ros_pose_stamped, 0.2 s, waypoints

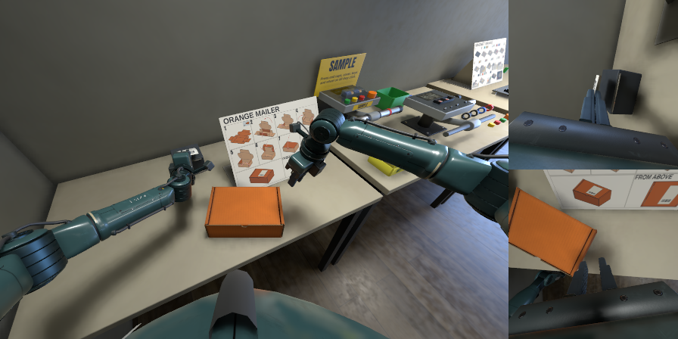R 522 -158 177, 17 16 -97, 60 -80 -2, 22. L 701 196 147, 97 11 -21, -21 -3 -98, 0. Base. Head -4 43. Camera 112 -6 610, 73 -5 -68, -7 -100 0
right_pose: {position: {x: 0.5222, y: -0.1580, z: 0.1771}, orientation: {x: -0.943, y: -0.311, z: -0.108, w: 0.049}}
right_gripper: {position: 0.0216}
left_pose: {position: {x: 0.7009, y: 0.1957, z: 0.1467}, orientation: {x: -0.581, y: 0.519, z: -0.419, w: 0.466}}
left_gripper: {position: 0.0001}
base: {forward: 0.0000, left: 0.0000, turn_left: 0.000}
head: {pan: -0.070, tilt: 0.750}

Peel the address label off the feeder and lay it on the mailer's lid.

right_pose: {position: {x: 0.5223, y: -0.1580, z: 0.1768}, orientation: {x: -0.943, y: -0.311, z: -0.108, w: 0.049}}
left_pose: {position: {x: 0.6988, y: 0.1955, z: 0.1511}, orientation: {x: -0.581, y: 0.519, z: -0.419, w: 0.466}}
left_gripper: {position: 0.0021}
